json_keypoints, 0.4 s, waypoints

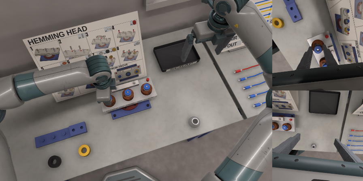R 579 -437 307, 0 0 -100, 0 -100 0, 128. L 550 -52 148, 0 1 -100, 99 -17 -1, 38. Base. Camera 233 -95 959, 37 -9 -93, -24 -97 0
{"right": {"points": [579.1, -437.6, 427.3, 579.0, -363.5, 307.4, 578.8, -511.5, 307.3]}, "left": {"points": [550.4, -53.2, 268.4, 578.7, -57.2, 148.3, 521.1, -47.5, 148.6]}, "base": [0.0, 0.0, 0.000]}

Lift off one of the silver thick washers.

{"right": {"points": [578.4, -437.5, 427.2, 578.3, -363.6, 307.2, 578.2, -511.6, 307.3]}, "left": {"points": [550.5, -53.2, 258.4, 578.7, -57.2, 138.2, 521.1, -47.5, 138.6]}, "base": [0.0, 0.2, 0.000]}
